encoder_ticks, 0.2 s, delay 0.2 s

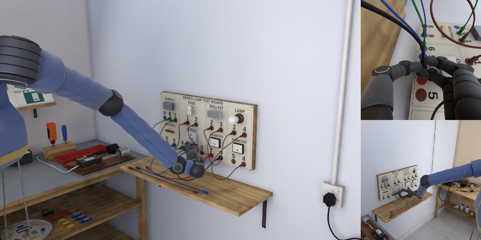R joints 69 -1 132 63 -29 -94 -108, 993 -492 928, 91 42 -1, 0 2 100, 0, tips 0 -9 159, 15 16 162, -15 0 158. Torso joints 887. Base. Camera -832 -1059 1577, 92 31 -24, 32 -95 -1
2838,2034,3545,2767,1713,974,820,0,0,-9,159,15,16,162,-15,0,158,887,0,0,2048

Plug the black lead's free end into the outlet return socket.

2830,2038,3532,2749,1717,990,825,0,0,3,151,15,1,154,-15,-5,154,887,0,0,2048
